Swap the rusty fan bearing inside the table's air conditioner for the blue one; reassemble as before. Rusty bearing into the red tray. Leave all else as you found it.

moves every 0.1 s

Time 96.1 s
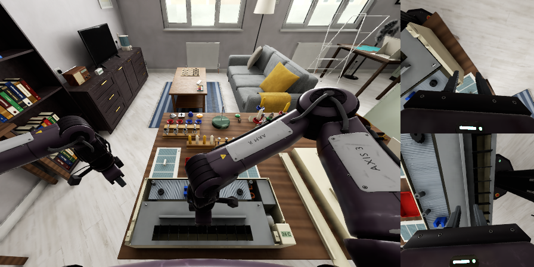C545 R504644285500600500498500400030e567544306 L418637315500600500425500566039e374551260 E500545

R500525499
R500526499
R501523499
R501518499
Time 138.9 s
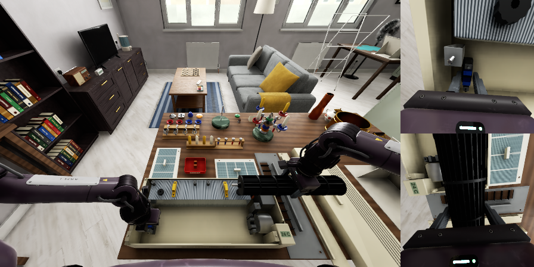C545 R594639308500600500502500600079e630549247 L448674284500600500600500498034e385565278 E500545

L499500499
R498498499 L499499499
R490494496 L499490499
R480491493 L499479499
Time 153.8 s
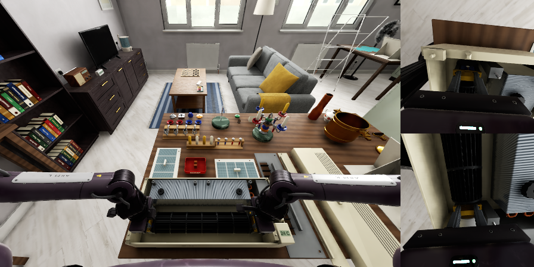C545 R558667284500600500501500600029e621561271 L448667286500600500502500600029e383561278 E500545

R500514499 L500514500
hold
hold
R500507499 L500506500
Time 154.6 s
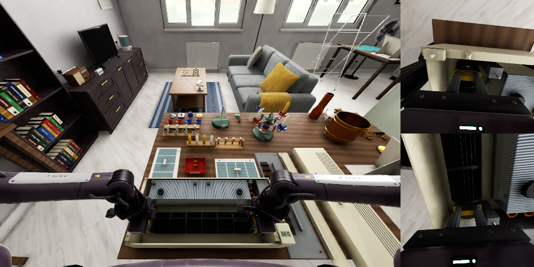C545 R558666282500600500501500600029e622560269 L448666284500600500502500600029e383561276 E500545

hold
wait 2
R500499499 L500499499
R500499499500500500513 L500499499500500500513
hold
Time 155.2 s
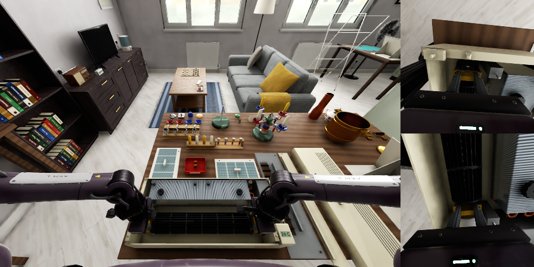C545 R558667282500600500501500600029e622560269 L448667284500600500502500600029e383561276 E500545

hold
hold
L500500499
R500500499
R500499499 L500499499
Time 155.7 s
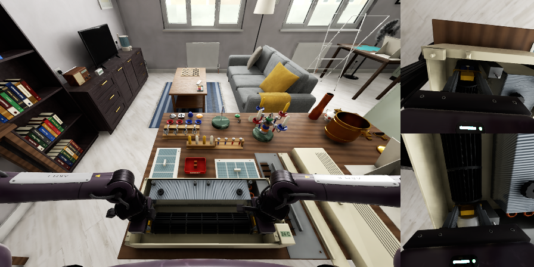C545 R558667283500600500501500600042e622560269 L448666285500600500502500600042e383561276 E500545

R500490499 L500490499
R501478499500500500488 L500478499
R503466501500499500500 L499465501
R508460504500496500500 L495458504500497500500e493480490
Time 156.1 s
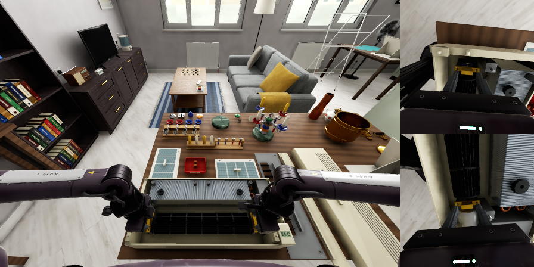C545 R559658283500600500501500600042e624557266 L448657285501600500502500600042e381557274 E500545

R519470511500490500500 L484465514500491500500e490481482
R530485518500485500500 L474478524500485500500
R535495522500483500500 L469485529500482500500
R534500523500482500500e506496482 L469488530500482500500
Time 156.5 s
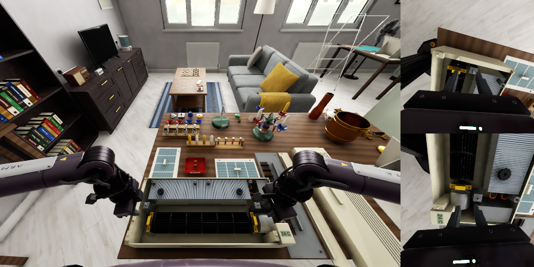C545 R568649289500600500484500599030e629553254 L440646293501600500486500599042e376551264 E500545

R534503523500482499500e505497488 L469488530500483501500
R534503523500482499500e503499492 L469488529500483501500
R534503521500482500500e502500493 L469488528500482500500
R534503521501482500500e501499495 L471488527500483500500
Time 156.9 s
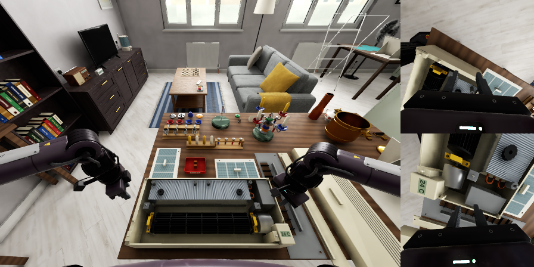C545 R585651300500600500455500589030e630553249 L425641308501600500457500590042e374550259 E500545

R534506521501482500500 L476490522500487500500
R534510522500482500500 L483493515500490500500
R534518522500482499500 L491496508
R533525521501482500500
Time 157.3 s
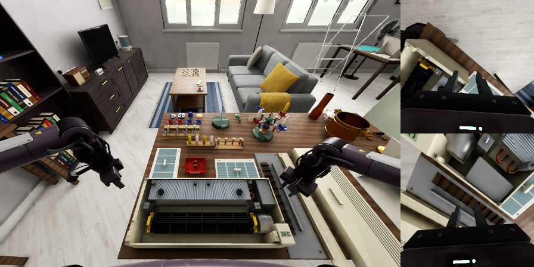C545 R599654308500600500436500576030e630553251 L417638315501600500444501583042e374549259 E500545

R533529521501483500500
R531530519501484500500
R524524515500487499500
R517516511500489499500
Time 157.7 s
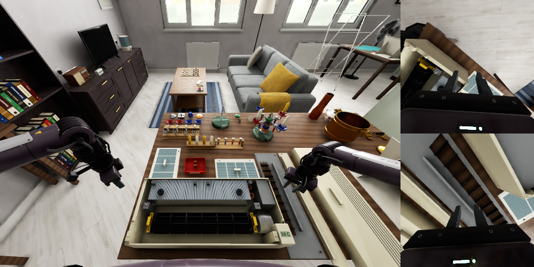C545 R614668318500600499418500557030e627556258 L417638315500600500444500583042e374549259 E500545

R508508505501487500500
R502502500501484500500
R499499499501476500500
R499498500500469500500
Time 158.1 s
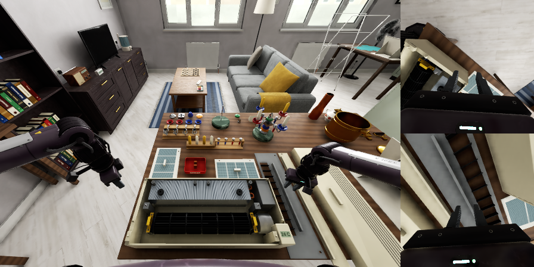C545 R616671319500600500405500532030e626556260 L417638315500600500444500583042e374549259 E500545

R500499499500473500500
R500499499500480500500
R500499499500490500500
R499499499500497500500
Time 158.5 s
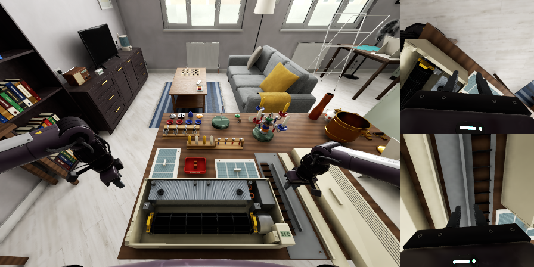C545 R616670319500600500400500502030e626556260 L417638315500600500444500583042e374549259 E500545

hold
hold
hold
R500509499
R500518499
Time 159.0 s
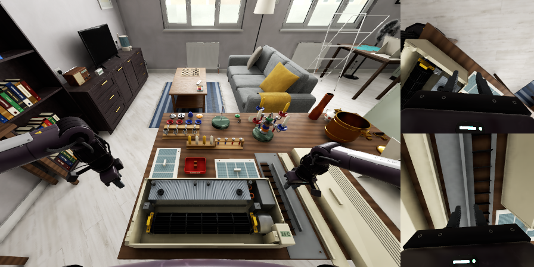C545 R616672319500600500400500502030e626556261 L417638315500600500444500583042e374549259 E500545

R500524499
R499525500
R499523499
R500518499
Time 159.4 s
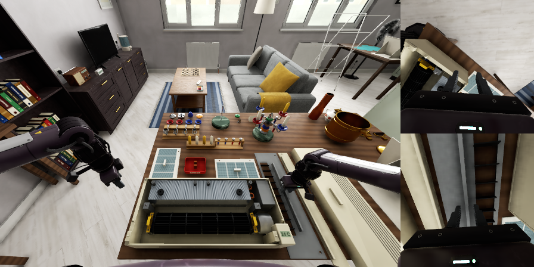C545 R616682319500600500400500502030e623561266 L417638315500600500444500583042e374549259 E500545

R500509499
R500502499
hold
R499499499500500500470
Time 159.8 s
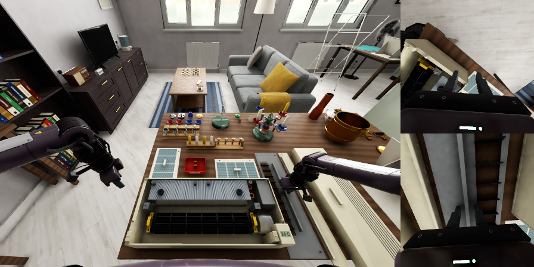C545 R616685319500600500400500502030e622562267 L417638315500600500444500583042e374549259 E500545

R499499499
hold
hold
hold
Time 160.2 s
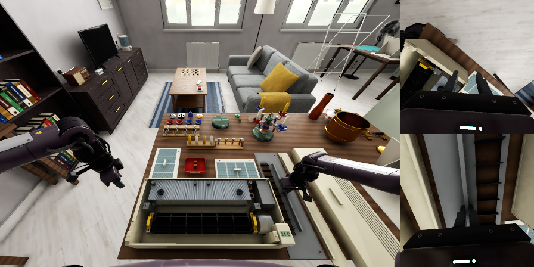C545 R616685319500600500400500502008e622562267 L417638315500600500444500583042e374549259 E500545

hold
R500499499
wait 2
R500488499 L500500499500489501500
R499475499 L500500499500476501500
R498461499501499500500 L500499499500464500500
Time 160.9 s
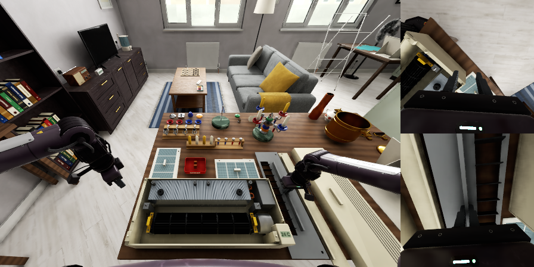C546 R616681319500600500400500502008e624560264 L417638315500600500430500572042e374549259 E500545

R496450498 L499499498500456500500
R494445498500498500500 L499500498501460500500
R493446497500497500500 L499500498501470500500
R487450496500495500500 L499500499500484500500
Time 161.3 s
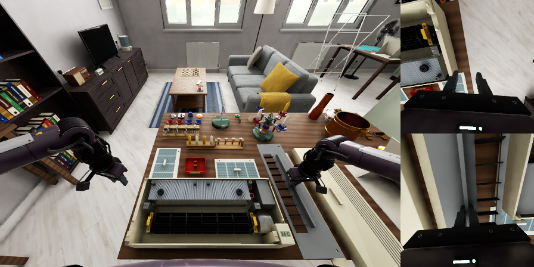C545 R614661319500600500400500499008e628553255 L417638315500600500404499527042e373550259 E500545

R480455494500492500500
R469467491500487500500
R460479488500483500500
R457487486500482500500
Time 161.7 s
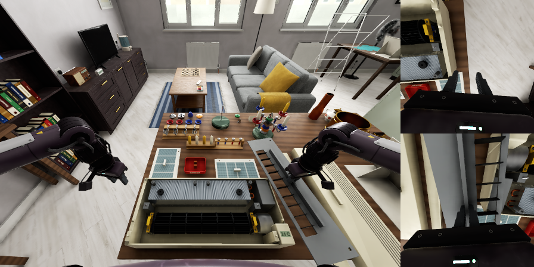C545 R601644315500600500402500480008e629551251 L417638315499600500402499519042e374550259 E500545

R456491486500482500500
R456495486499482500500e493495519
R456498486499482500500e492494522
R456499487500482500500e490496524
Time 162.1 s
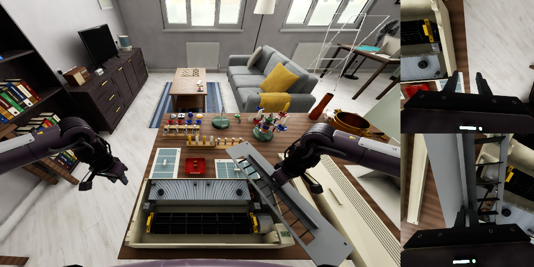C545 R582642310501600500411500454008e627549258 L417638315499600500402499519042e374550260 E500545

R457499487500482500500e489497525 Le500499502
R458498486500482501500e487496526
R458499486500482501500
R459499487500482500500 L500500499
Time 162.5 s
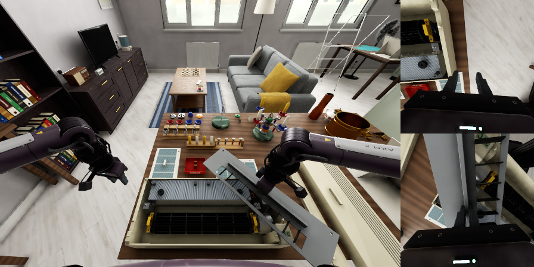C545 R563642305500600500428500431008e622548269 L417638315499600500402500519042e374550259 E500545

R459499487500482500500
R459499487500482500500
R459498487500482500500e470497533
R459498487500482501500e468496531
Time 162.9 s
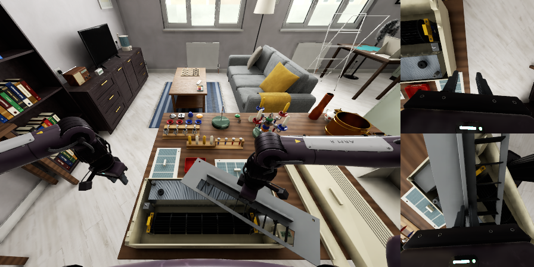C545 R545642300501600500450501414008e611547284 L417638315499600500402500519042e374550259 E500545

R459499487500482501500e463497530
R459499486500482500500e458495530
R459499486500483500500e456495527
R458498487500483501500
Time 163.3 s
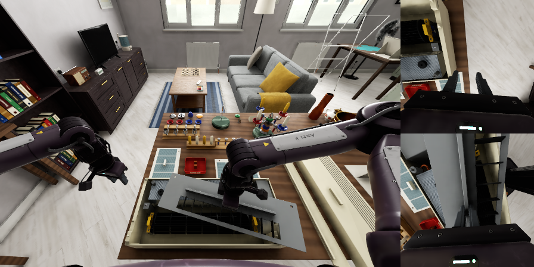C545 R527642294501600500475500403008e593545297 L417638315500600500402500519042e374550259 E500545

R459499487500483501500e454495518
R467499489500486501500e459489513 Le502499501
R477498492500490500500e472491508
R489498495500495500500e487497504
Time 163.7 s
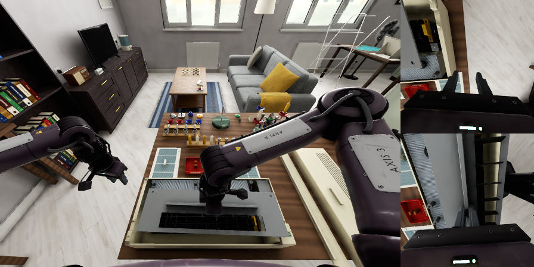C545 R512642290501600500497500400008e577542304 L418638315500600500402500519042e375549259 E500545

Re497500501
hold
hold
hold
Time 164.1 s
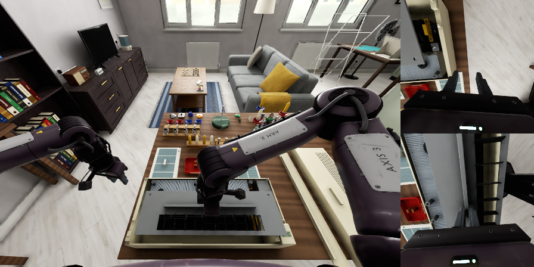C545 R511642290501600500498500400008e575542304 L417637315499600500402500519042e374549259 E500545

hold
B498503500
B491511500
B485518500
